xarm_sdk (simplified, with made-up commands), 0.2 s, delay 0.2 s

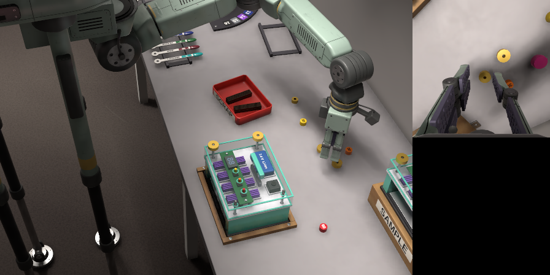R 681 -339 71, -1 0 -100, 60 80 0, 36. Base. Camera 110 -1181 1135, 20 66 -73, 96 -28 0
arm.set_servo_cartesian([681.0, -338.8, 70.8, -180.0, -0.5, 143.5])
arm.set_gripper_position(256)
base.move(0.0, 0.0, 0.0)

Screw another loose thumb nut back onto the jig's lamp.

arm.set_servo_cartesian([701.7, -344.7, 57.4, -180.1, -0.1, 149.6])
